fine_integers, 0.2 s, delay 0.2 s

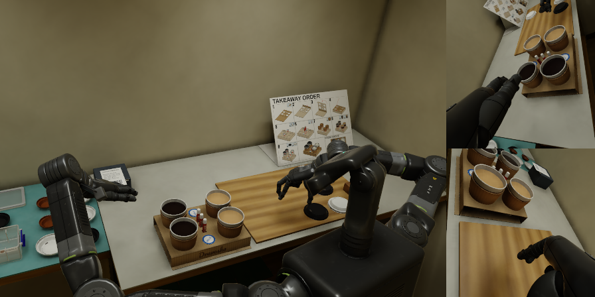R 425 -226 109, 0 1 -100, 73 68 1, 85, tips 15 -4 124, 23 95 127, 6 98 126, -10 40 66, -21 39 60. L 501 398 220, 0 0 -100, -43 90 0, 30, tips 56 -104 75, 26 -143 96, 4 -153 102, -18 -145 97, -40 -123 85. Base. Camera -311 611 933, 70 -49 -51, -54 -84 7
42468,-22606,10915,12553,28785,104,8496,1495,-363,12401,2317,9517,12733,584,9750,12553,-984,4049,6628,-2138,3906,5978,50091,39796,22009,6948,-30630,51,2965,5568,-10366,7487,2620,-14316,9641,417,-15346,10220,-1765,-14455,9750,-4040,-12258,8487,0,0,0

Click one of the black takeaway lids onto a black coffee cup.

41332,-31798,8918,12381,28871,-26,8548,1513,-388,12393,2411,9975,12520,582,9753,12505,-986,4051,6661,-2109,3908,6025,50111,39780,22021,6945,-30631,26,2923,5528,-10395,7460,2597,-14335,9623,404,-15313,10241,-1766,-14456,9745,-4047,-12258,8485,1,8,-1
